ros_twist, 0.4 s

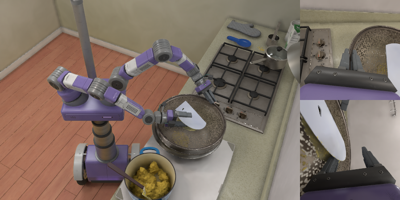R 260 559 232, -5 98 -18, -1 18 98, 72. L 91 730 201, 61 55 -57, 67 -74 0, 11. Camera 1221 347 1462, -67 0 -74, 0 100 0

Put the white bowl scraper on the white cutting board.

right_twist: {linear: {x: -0.006, y: 0.013, z: 0.003}, angular: {x: 0.00, y: 0.00, z: 0.00}}
right_gripper: {position: 0.032}
left_twist: {linear: {x: 0.000, y: 0.000, z: 0.000}, angular: {x: 0.00, y: 0.00, z: 0.00}}
left_gripper: {position: 0.008}
